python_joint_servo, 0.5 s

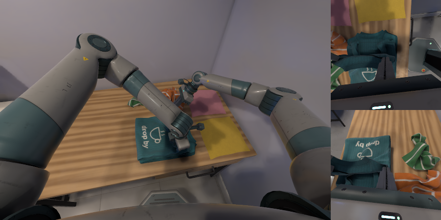R joints 65 31 -84 78 -76 61 -53, 636 -68 937, -13 57 -81, 99 2 -14, 3. L joints 92 -4 -124 117 63 -62 54, 414 -87 939, 17 -7 -98, -96 -24 -15, 3. Torso joints 864. Base. Head -3 52. Camera 132 -6 1582, 61 -3 -79, -5 -100 0
right.servo_j([1.141, 0.549, -1.461, 1.366, -1.332, 1.071, -0.923])
right.gripper.move(0.003)
left.servo_j([1.610, -0.068, -2.169, 2.037, 1.098, -1.076, 0.943])
left.gripper.move(0.003)
torso.move(0.864)
base.move(0.000, 0.000, 0.000)
head.move(-0.050, 0.906)

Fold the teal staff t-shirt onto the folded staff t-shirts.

right.servo_j([1.096, 0.574, -1.414, 1.335, -1.266, 1.069, -1.029])
right.gripper.move(0.001)
left.servo_j([1.614, -0.144, -2.165, 1.950, 1.217, -1.111, 0.879])
left.gripper.move(0.001)
